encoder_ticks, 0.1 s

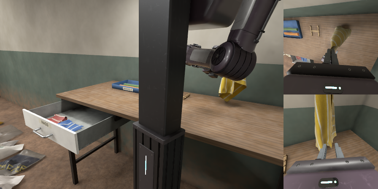R joints -19 -5 -59 101 71 -8 -20, 395 1 1052, 89 -19 -42, -14 -98 14, 26. L joints 124 -15 -130 67 -80 50 167, 501 4 1252, -10 27 -96, 17 -94 -28, 2. Torso joints 944. Base. Camera -515 -378 1202, 62 73 -28, 76 -65 0
1829,1993,1378,3192,2860,1952,1826,26,3458,1880,565,2811,1140,2619,3949,2,944,0,0,2048

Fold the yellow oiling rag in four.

1843,2015,1400,3206,2831,1930,1790,26,3458,1879,564,2810,1140,2620,3949,0,944,0,0,2048
